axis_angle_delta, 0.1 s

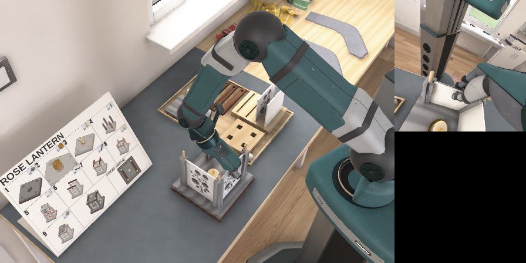R 187 -309 159, -25 -8 -96, -12 99 -5, 1, tips 15 38 125, 24 51 126, 7 55 125. Base. Camera 643 243 1197, -33 -54 -77, -85 53 -1

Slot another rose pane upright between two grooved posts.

position: 0.0 0.0 -0.1; rotation: 0.69 -0.66 -0.29 0.1; gripper: 0.1; thumb: 0.0 -0.1 0.0; index: 0.0 0.0 0.0; middle: 0.0 0.1 0.0
base: 0.0 0.0 0.0
